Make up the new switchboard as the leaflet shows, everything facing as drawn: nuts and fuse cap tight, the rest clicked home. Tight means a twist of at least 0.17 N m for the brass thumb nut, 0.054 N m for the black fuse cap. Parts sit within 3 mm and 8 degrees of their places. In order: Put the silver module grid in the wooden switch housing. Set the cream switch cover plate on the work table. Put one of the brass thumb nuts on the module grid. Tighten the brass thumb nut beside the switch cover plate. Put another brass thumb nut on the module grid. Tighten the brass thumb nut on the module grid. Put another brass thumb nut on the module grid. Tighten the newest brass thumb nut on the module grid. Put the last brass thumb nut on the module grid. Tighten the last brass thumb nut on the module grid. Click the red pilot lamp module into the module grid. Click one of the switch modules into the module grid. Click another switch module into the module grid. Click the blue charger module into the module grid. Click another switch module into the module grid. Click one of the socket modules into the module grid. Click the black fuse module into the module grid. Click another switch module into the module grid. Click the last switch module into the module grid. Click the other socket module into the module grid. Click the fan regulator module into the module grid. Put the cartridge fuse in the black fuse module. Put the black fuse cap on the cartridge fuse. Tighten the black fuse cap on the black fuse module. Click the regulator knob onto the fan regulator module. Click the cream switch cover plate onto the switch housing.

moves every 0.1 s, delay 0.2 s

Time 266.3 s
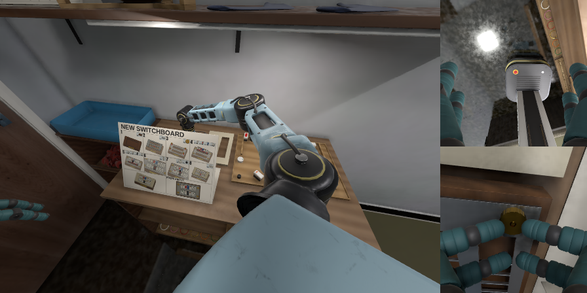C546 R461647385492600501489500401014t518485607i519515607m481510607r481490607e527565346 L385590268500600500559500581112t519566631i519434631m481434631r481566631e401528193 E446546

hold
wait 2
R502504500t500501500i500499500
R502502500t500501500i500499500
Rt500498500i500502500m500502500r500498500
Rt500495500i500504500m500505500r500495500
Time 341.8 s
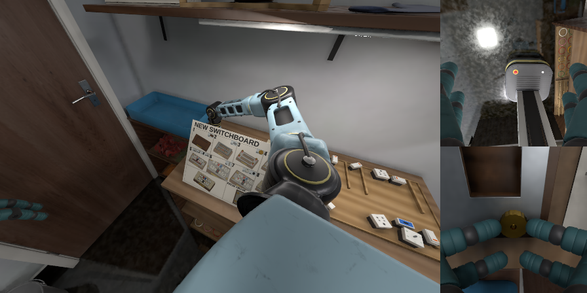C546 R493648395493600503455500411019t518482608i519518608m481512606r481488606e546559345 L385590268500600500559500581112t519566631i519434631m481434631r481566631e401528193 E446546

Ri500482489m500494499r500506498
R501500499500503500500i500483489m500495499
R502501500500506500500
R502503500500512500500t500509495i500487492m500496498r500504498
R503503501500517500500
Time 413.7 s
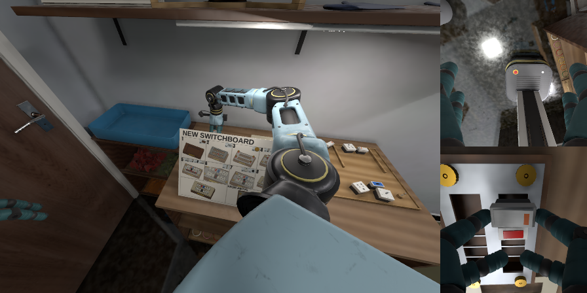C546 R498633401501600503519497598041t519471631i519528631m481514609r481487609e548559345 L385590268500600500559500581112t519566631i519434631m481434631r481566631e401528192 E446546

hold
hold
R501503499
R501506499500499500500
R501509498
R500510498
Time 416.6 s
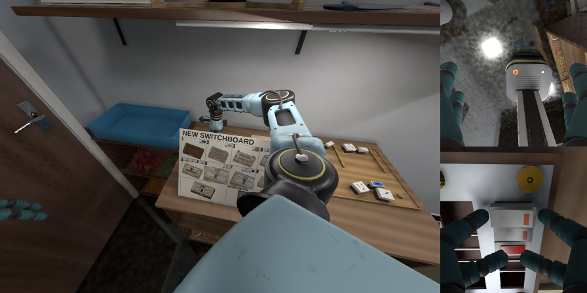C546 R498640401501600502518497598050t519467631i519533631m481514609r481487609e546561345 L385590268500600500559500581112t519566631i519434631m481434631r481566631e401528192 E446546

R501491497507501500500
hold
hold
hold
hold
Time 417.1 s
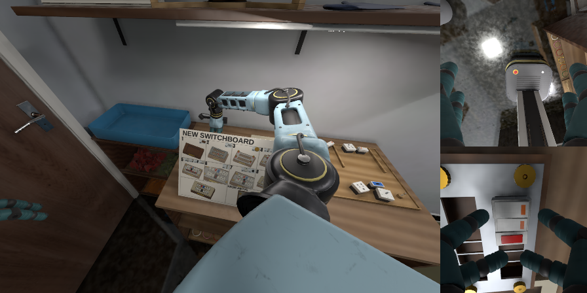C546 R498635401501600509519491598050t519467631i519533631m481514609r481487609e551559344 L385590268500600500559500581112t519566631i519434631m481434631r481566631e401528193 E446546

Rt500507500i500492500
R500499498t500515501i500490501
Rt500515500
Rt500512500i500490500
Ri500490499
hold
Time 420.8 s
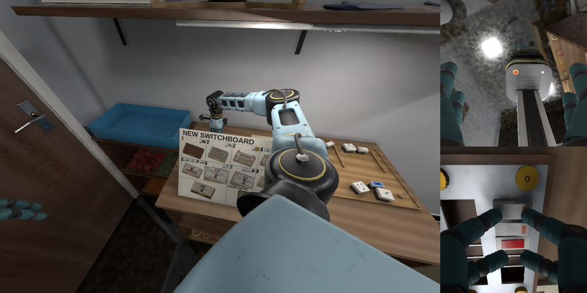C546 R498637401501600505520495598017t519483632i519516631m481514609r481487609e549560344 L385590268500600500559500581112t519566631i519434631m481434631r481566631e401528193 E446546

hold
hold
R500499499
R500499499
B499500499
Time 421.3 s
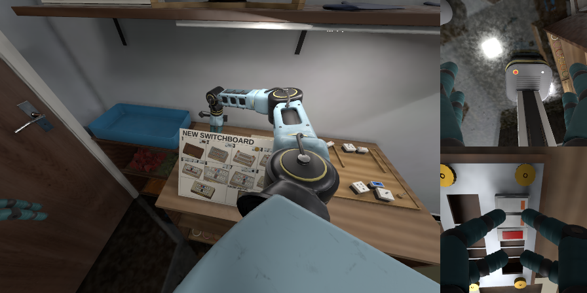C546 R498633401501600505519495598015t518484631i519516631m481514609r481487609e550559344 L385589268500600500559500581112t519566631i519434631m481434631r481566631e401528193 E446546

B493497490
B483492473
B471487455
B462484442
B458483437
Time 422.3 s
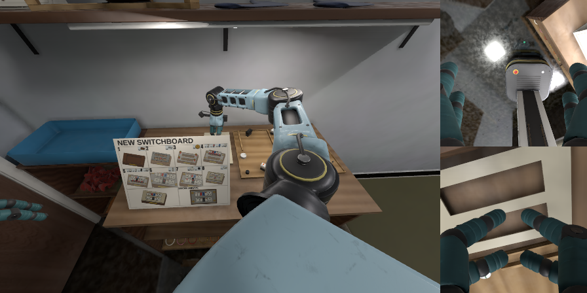C546 R497633401500600505520495598015t518484631i519516631m481514609r481487609e545559345 L384589267500600500559500581112t519566631i519434631m481434631r481566631e398528191 E446546

hold
hold
hold
hold
hold
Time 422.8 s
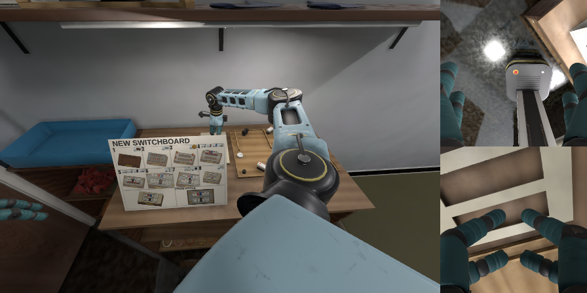C546 R498633401501600505519495598015t518484631i519516631m481514609r481487609e551559344 L385590268500600500559500581112t519566631i519434631m481434631r481566631e402528192 E446546

hold
R501499498
R511499495500503500500
R524498492500507500500
R541498487500512500500
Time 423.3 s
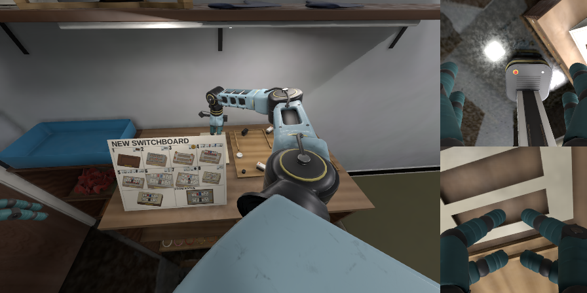C546 R498633401501600505520495598015t518484631i519516631m481514609r481487609e550559344 L385590268500600500559500581112t519566631i519434631m481434631r481566631e401528192 E446546

R555498483499516500500
R568498480499520500500
R577497477499523500500
R582497475499525501500
R584497474499526501500
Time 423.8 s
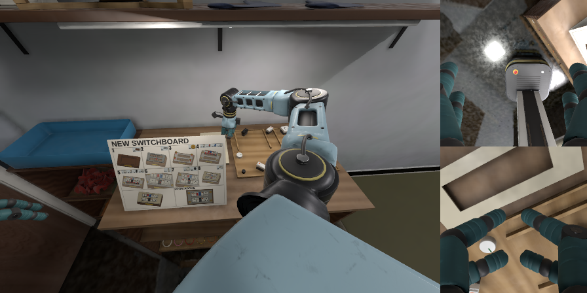C546 R517633395501600505538495593015t518484631i519516631m481514609r481487609e563557339 L385590268500600500559500581112t519566631i519434631m481434631r481566631e401528192 E446546

R584497475498526501500e547490457
R584497475498526500500e540493458
R583498475498526500500
R583498475498526500500
R583498475499525500500
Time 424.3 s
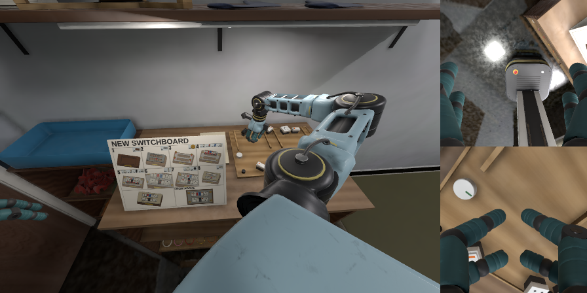C546 R549632386501600503567497574015t518484631i519516631m481514609r481487609e584553323 L385589268500600500559500581112t519566631i519434631m481434631r481566631e400528193 E446546

R583498475499525501500e522494460
R583498476499525501500e518497463
R582498476499526501500e514499469
R582498476499526500500e511500472
R580498477500525500500e509503477
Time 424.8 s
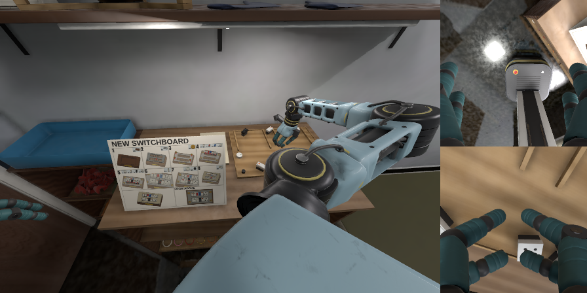C546 R582632377500600501588499547015t518484631i519516631m481514609r481487609e594550307 L385590268500600500559500581112t519566631i519434631m481434631r481566631e400528193 E446546

R574501479500523500500
R563506481500519500500
R543514487500513500500
R524519492500507499500
R509516497500503499500
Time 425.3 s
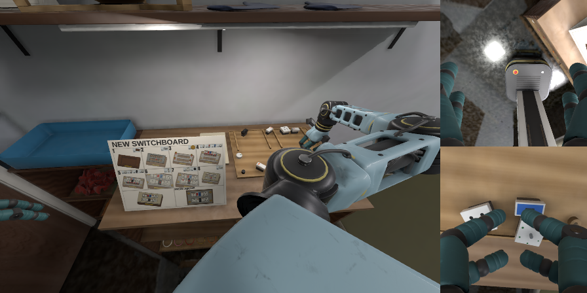C546 R611633369499600500599501516015t518484631i519516631m481514609r481487609e598552298 L385590268500600500559500581112t519566631i519434631m481434631r481566631e400529193 E446546

hold
R501503499
hold
hold
hold
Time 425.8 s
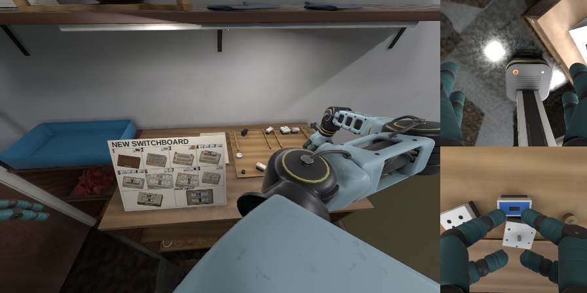C546 R615638368500600500599500512015t518484631i519516631m481514609r481487609e597554299 L385590268500600500559500581112t519566631i519434631m481434631r481566631e400529193 E446546

Rt500484500i500509500
hold
Rt500484500i500509500
Ri500510500
Ri500510500
Ri500509500
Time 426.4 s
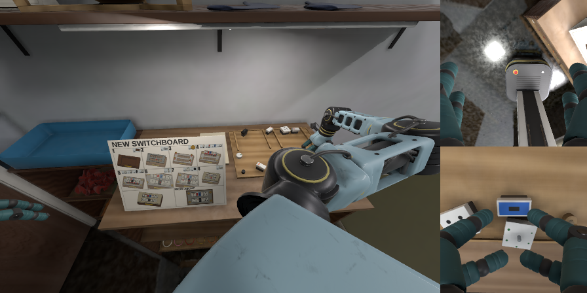C546 R615638368500600500599500512037t518470631i519523631m481514609r481487609e597554299 L385590268500600500559500581112t519566631i519434631m481434631r481566631e400529193 E446546

hold
hold
hold
R500509496
R501518494
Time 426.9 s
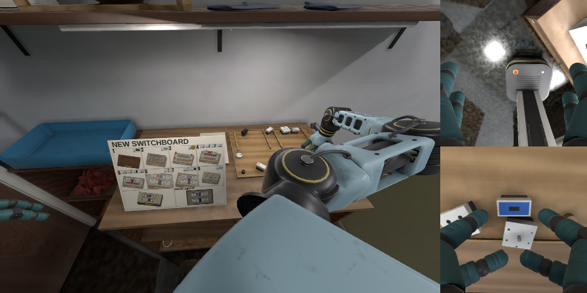C546 R615638368500600500599500512051t518466631i519533631m481514609r481487609e597554299 L385590268500600500559500581112t519566631i519434631m481434631r481566631e400529193 E446546

R501523494500501500500
R501521496
R501516497
R500512498
R500507498
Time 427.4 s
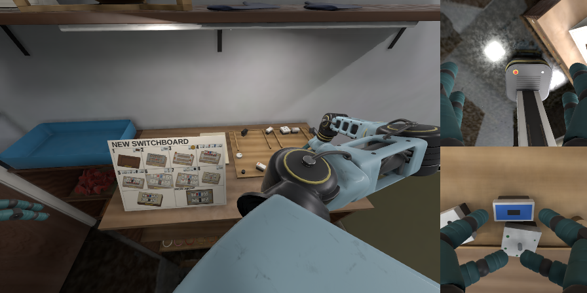C546 R615645367500600500599500511051t518466631i519534631m481514609r481487609e597556300 L385590268500600500559500581112t519566631i519434631m481434631r481566631e400529193 E446546

hold
hold
hold
Rt500505500i500495500
hold
hold
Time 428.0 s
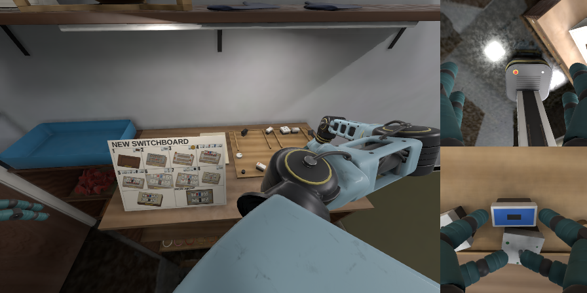C546 R615647366500600500599500511051t518466631i519534631m481514609r481487609e597558300 L385590268500600500559500581112t519566631i519434631m481434631r481566631e400529193 E446546

hold
Rt500502500i500497500
Rt500503499i500496499
Ri500494499
Rt500504499i500493498
Ri500492498
Rt501504499i500492498
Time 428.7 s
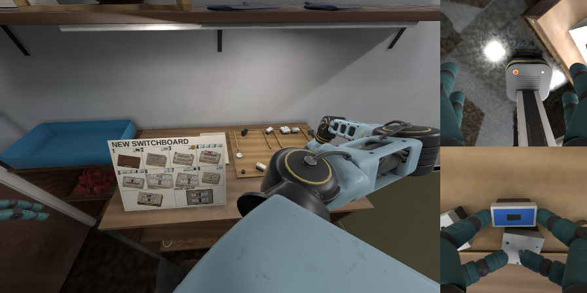C546 R615647366500600500599500511042t518471631i519529631m481514609r481487609e597558300 L385590268500600500559500581112t519566631i519434631m481434631r481566631e400529193 E446546

Ri500492498
hold
hold
R500490499e502501496
R500480499e502494492
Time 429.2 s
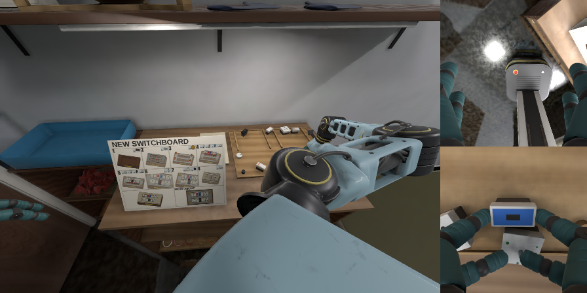C546 R615647366500600500599500511041t519471631i519528631m481514609r481487609e597558300 L385590268500600500559500581112t519566631i519434631m481434631r481566631e400529193 E446546

R500469499
R500462499
R500464498
R500469498
R500480499
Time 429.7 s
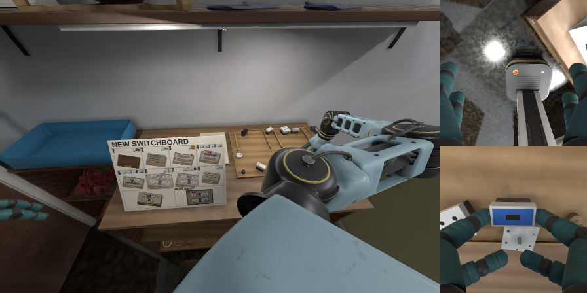C546 R615640367500600500599500511041t519471631i519528631m481514609r481487609e598555298 L385590268500600500559500581112t519566631i519434631m481434631r481566631e400529193 E446546

hold
hold
hold
hold
R491499501500505500500
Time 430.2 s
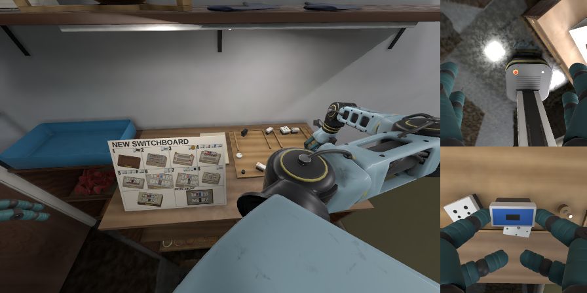C546 R615632367500600500599500511041t519471631i519528631m481514609r481487609e598551296 L385591268500600500559500581112t519566631i519434631m481434631r481566631e400529193 E446546

R480499505500511500500
R467499509500518500500
R460499511500522501500e497498508
R461499511500521501500
R467499509500517501500
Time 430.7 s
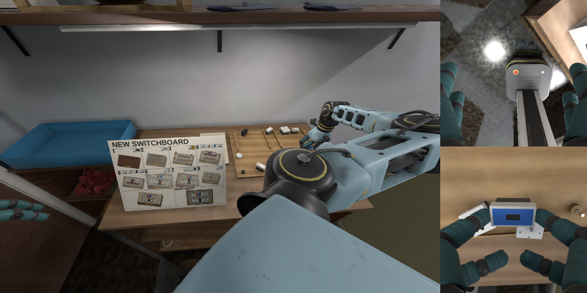C546 R609632369500600500600500499041t519471631i519528631m481514609r481487609e598550297 L385590268500600500559500581112t519566631i519434631m481434631r481566631e400529193 E446546

R478499505500511500500
R489499502
hold
R499499499
hold
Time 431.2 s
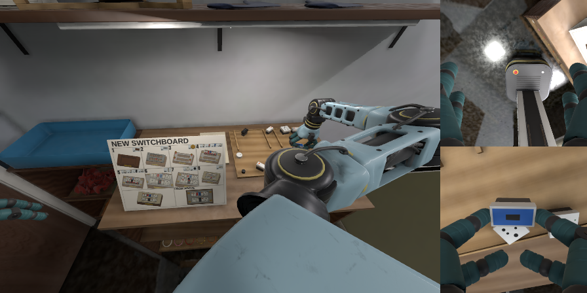C546 R598631372500600500598500480041t519471631i519528631m481514609r481487609e597548300 L385590268500600500559500581112t519566631i519434631m481434631r481566631e400528193 E446546

hold
B499499503
B498497513
B495494528
B493490543
B491487556
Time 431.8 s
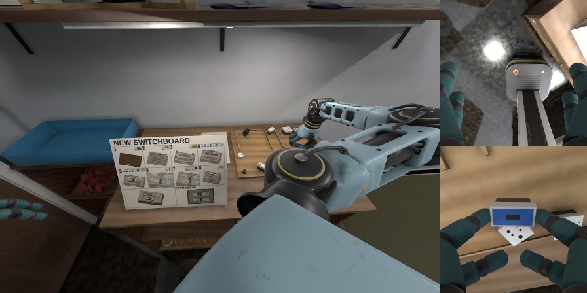C546 R598631372500600500598500480041t519471631i519528631m481514609r481487609e597548299 L385590268500600500559500581112t519566631i519434631m481434631r481566631e400528194 E446546

B489485566
B488484573
B488483576
B488483576
B488483573
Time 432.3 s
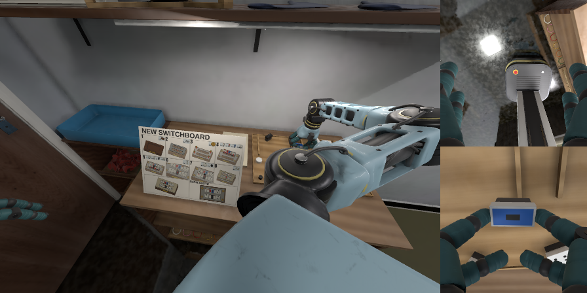C546 R598631372500600499598500480041t519471631i519528631m481514609r481487609e598549298 L385589268500600500559500581112t519566631i519434631m481434631r481566631e398528196 E446546

B489485566
B491487556
B493490544
B495493530
B498497515
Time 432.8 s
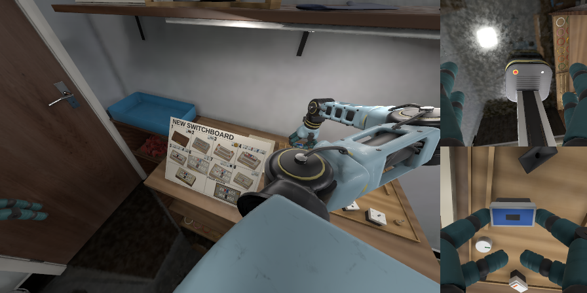C546 R598631372500600499598500480041t519471631i519528631m481514609r481487609e597548299 L385589268500600500559500581112t519566631i519434631m481434631r481566631e399528195 E446546

hold
hold
hold
hold
R494492501500504500500
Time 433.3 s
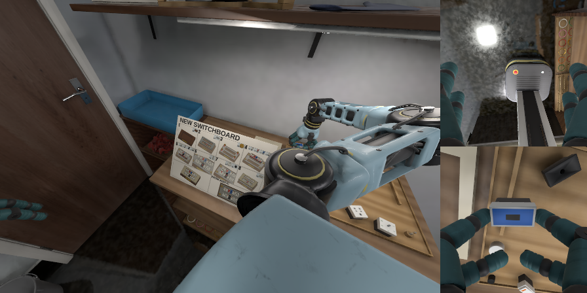C546 R598631372500600499598500480041t519471631i519528631m481514609r481487609e597548300 L385590268500600500558500581112t519566631i519434631m481434631r481566631e400528193 E446546

R485486504500509500500
R466485510500518500500
R449489516500528500500
R432493523500537501500e487499530
R421495528500544501500e482503538
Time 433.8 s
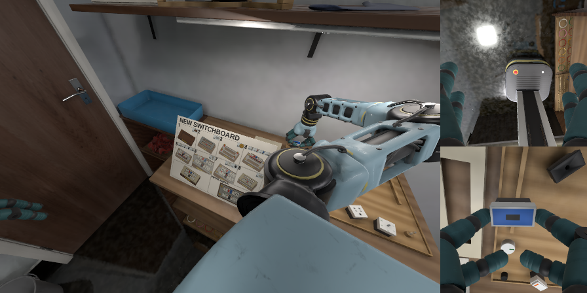C546 R592628374500600499595500469041t519471631i519528631m481514609r481487609e596547301 L385589268500600500559500581112t519566631i519434631m481434631r481566631e400528193 E446546

R415496531501547501500e477508544
R414496531501549500500e472511547
R414495532501550501500
R415495532501550501500
R415495533501550501500
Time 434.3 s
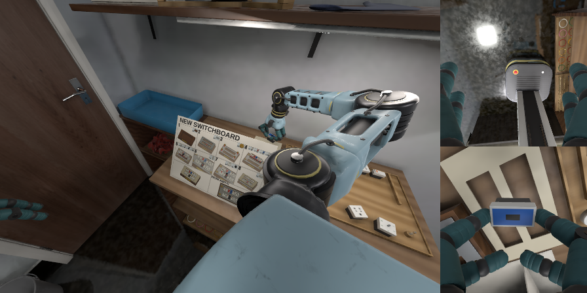C546 R561626386500600499561500421041t519471631i519528631m481514609r481487609e589548315 L385590268500600500559500581112t519566631i519434631m481434631r481566631e400528193 E446546

R416496533501550501500
R418496533501550501500
R420496533501549501500
R428499530501544501500
R439504525501538500500
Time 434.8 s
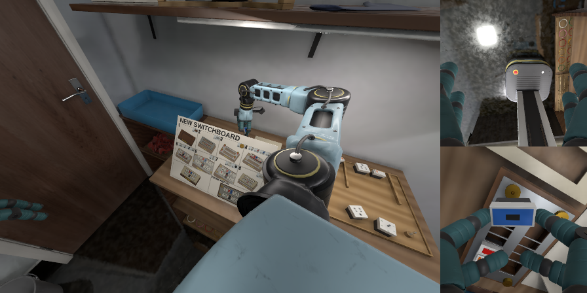C546 R528625399499600500497500400041t519471631i519528631m481514609r481487609e572554334 L385590268500600500559500581112t519566631i519434631m481434631r481566631e400528192 E446546

R460513516501526500500
R479518508
R493516502
hold
hold
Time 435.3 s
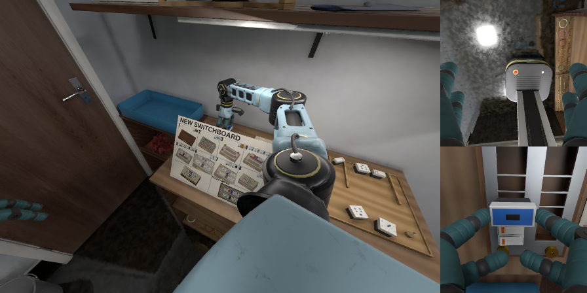C546 R509629408499600500457500410041t519471631i519528631m481514609r481487609e551561344 L385590268500600500559500581112t519566631i519434631m481434631r481566631e401528192 E446546

hold
R500499499501500500500
hold
hold
R500505500
R500511501
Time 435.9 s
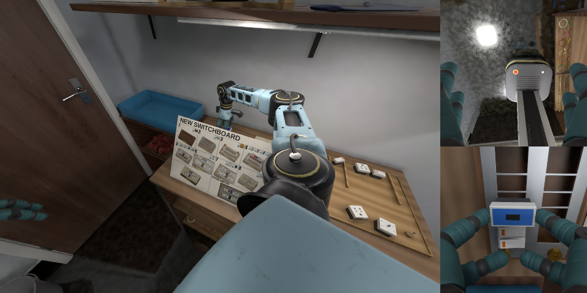C546 R509630408499600501457501410041t519471631i519528631m481514609r481487609e551561344 L385590268500600500559500581112t519566631i519434631m481434631r481566631e401528192 E446546

R500514501
R500513501
R500508500
hold
hold
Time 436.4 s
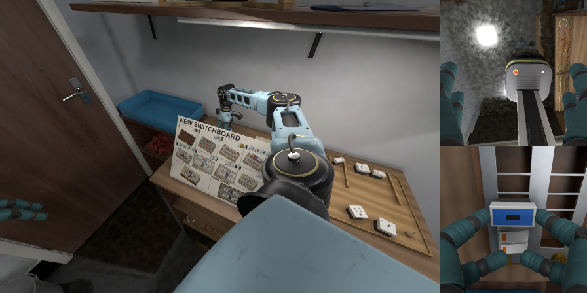C546 R509634409499600501456501410041t519471631i519528631m481514609r481487609e549563344 L385590268500600500559500581112t519566631i519434631m481434631r481566631e401528192 E446546

hold
R500503498
R501507498
R500510498
R501510498
R500509498
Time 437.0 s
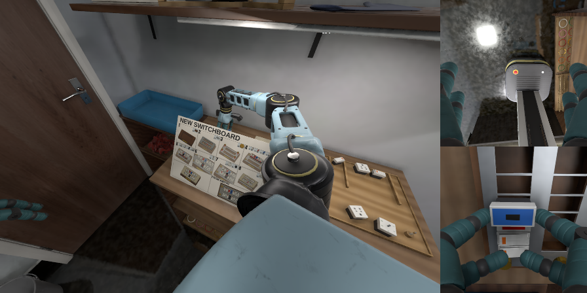C546 R509636409499600501457501410041t519471631i519528631m481514609r481487609e549564344 L385590268500600500559500581112t519566631i519434631m481434631r481566631e401528192 E446546

R500509498
hold
hold
hold
hold
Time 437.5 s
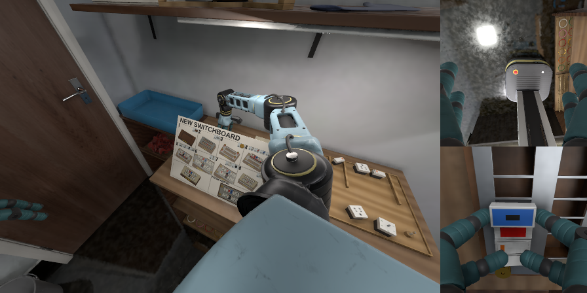C546 R509640409499600501457501410041t519471631i519528630m481514609r481487609e548565344 L385590268500600500559500581112t519566631i519434631m481434631r481566631e401528193 E446546

hold
Rt500496500i500505500
Rt500494500i500509500
R501500499t500492500i500512500
Rt500495500i500508500
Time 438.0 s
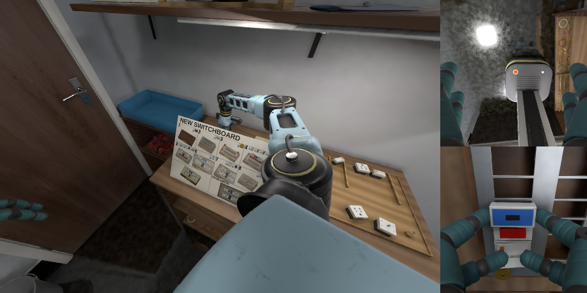C546 R509641409499600501457501410044t519469631i519529630m481514609r481487609e548565344 L385590268500600500559500581112t519566631i519434631m481434631r481566631e401528193 E446546

Rt499500500i500500501
Rt499503500i500496500
hold
Ri500497500
hold
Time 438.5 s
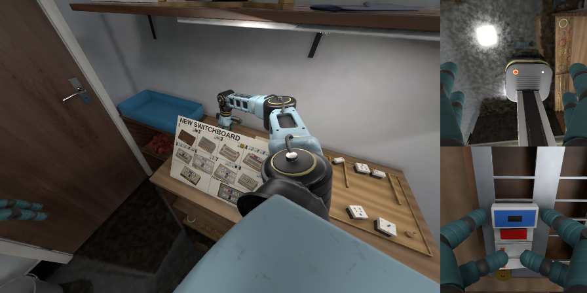C546 R509641409499600501457501410052t519466631i519534631m481514609r481487609e548565344 L385590268500600500559500581112t519566631i519434631m481434631r481566631e401528192 E446546

R500499498
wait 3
R500493499
R500488499
R500484499499500499500
R501485498499501498500
hold
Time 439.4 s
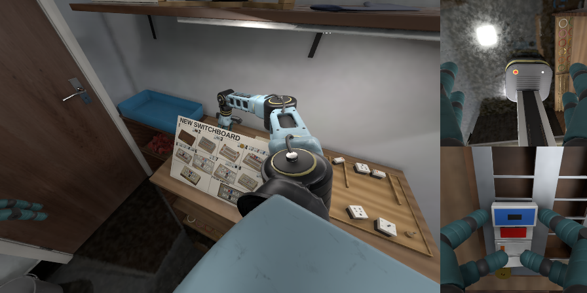C546 R509640409499600501457501410050t519467631i519533631m481514609r481487609e548565344 L385590268500600500559500581112t519566631i519434631m481434631r481566631e401528192 E446546

R500494499499501499500
hold
hold
hold
R501499498
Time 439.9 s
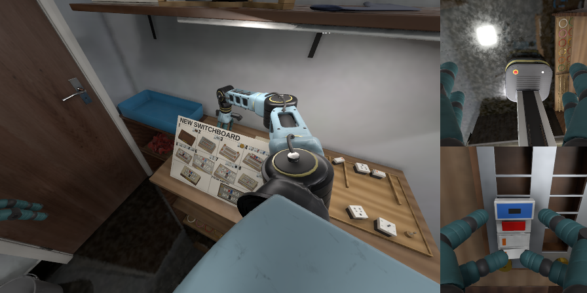C546 R509636409500600500456500410050t519467631i519533631m481514609r481487609e547564344 L385590268500600500559500581112t519566631i519434631m481434631r481566631e401528192 E446546

Rt500516501i500491501
Rt500515501
Rt500516500i500491501
Ri500490500
Ri500490499
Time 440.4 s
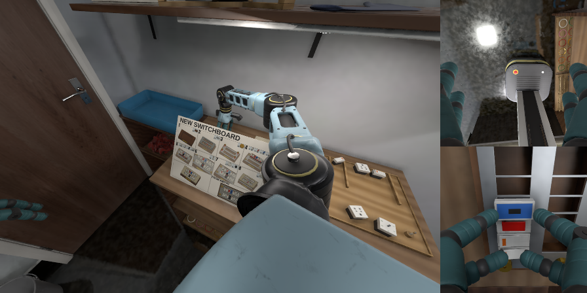C546 R509636409500600500456500410031t519479632i519527632m481514609r481487609e547564344 L385590268500600500559500581112t519566631i519434631m481434631r481566631e401528192 E446546

hold
hold
hold
hold
Ri500499500
hold
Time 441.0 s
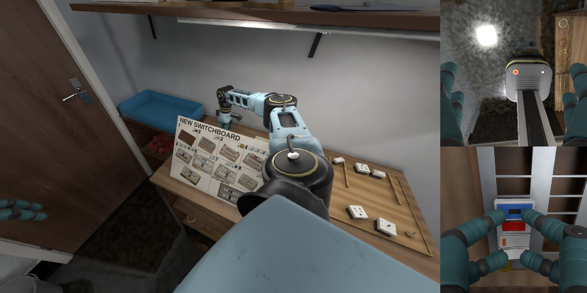C546 R509636409500600500456500410014t519485631i519515631m481514609r481487609e547564344 L385590268500600500559500581112t519566631i519434631m481434631r481566631e401528192 E446546

hold
R500502499
R500506499
R500508498
R500507498
R501507498
R501508499i500500501
R501510499
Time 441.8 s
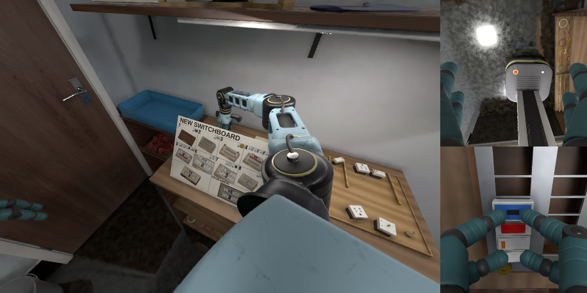C546 R509638409501600500456500410014t518484631i519515631m481514609r481487609e546565345 L385590268500600500559500581112t519566631i519434631m481434631r481566631e401528193 E446546

R501510499t501501501i500501502
R501509500498500501500i500502502
R501507500496500502500
hold
R501507499498500502500t500499500i500501499
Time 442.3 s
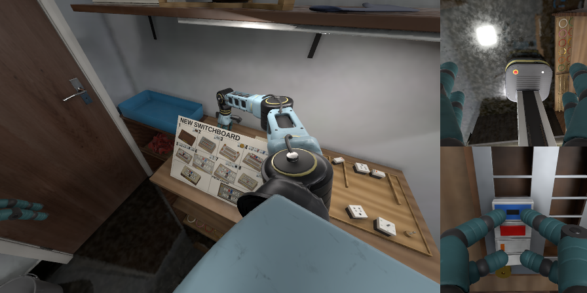C546 R509639410501600499456499410014t519485631i519515631m481514609r481487609e546565345 L385590268500600500559500581112t519566631i519434631m481434631r481566631e401528193 E446546

R501507498503500499500
R501507498507500497500t500498500i500501498
R500506497507500497500i500500498
R501506498t500498501
Rt500498502i500500502
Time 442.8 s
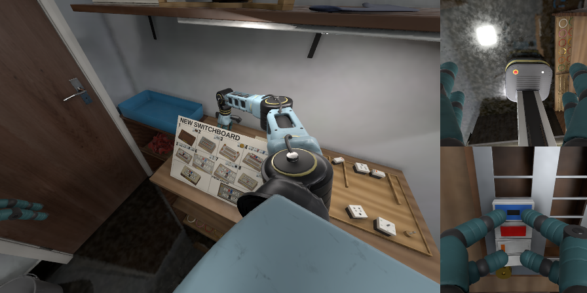C546 R509639410502600502456503410014t518485630i519515629m481514609r481487609e546565345 L385590268500600500559500581112t519566631i519434631m481434631r481566631e401528194 E446546

hold
hold
R502506500500500501500t500501500
Ri500501502
Rt500502499i500500502
R502502500
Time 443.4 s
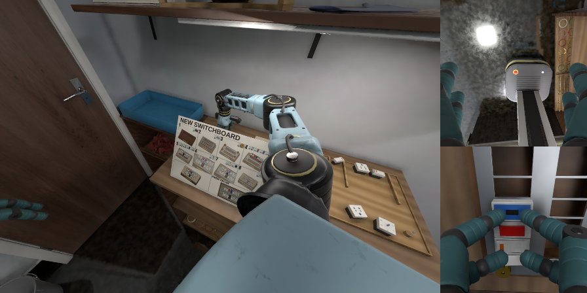C546 R509639409503600504456505410014t518484632i519514630m481514609r481487609e547565345 L385590268500600500559500581112t519566631i519434631m481434631r481566631e401528194 E446546

R502494500t501503498i500499502
R502487501t500501499i500500502
R501481500t500499500i500502502
R501480499t500498501i500502500
R500485497
